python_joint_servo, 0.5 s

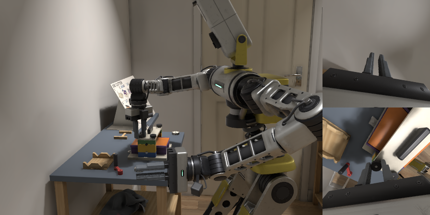R joints 74 43 -73 112 -98 99 124, 405 -158 110, 0 1 -100, -85 -53 0, 27. L joints 54 96 -97 132 -58 -53 43, 429 369 169, 100 0 0, 0 0 100, 13. Torso joints 378. Base. Camera 457 1155 511, -11 -97 -21, -99 11 -2
right.servo_j([1.292, 0.756, -1.275, 1.952, -1.717, 1.730, 2.163])
right.gripper.move(0.027)
left.servo_j([0.938, 1.673, -1.689, 2.296, -1.014, -0.932, 0.750])
left.gripper.move(0.013)
torso.move(0.378)
base.move(0.000, 0.000, 0.000)

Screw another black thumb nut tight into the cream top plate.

right.servo_j([1.273, 0.754, -1.253, 1.954, -1.730, 1.744, 2.575])
right.gripper.move(0.000)
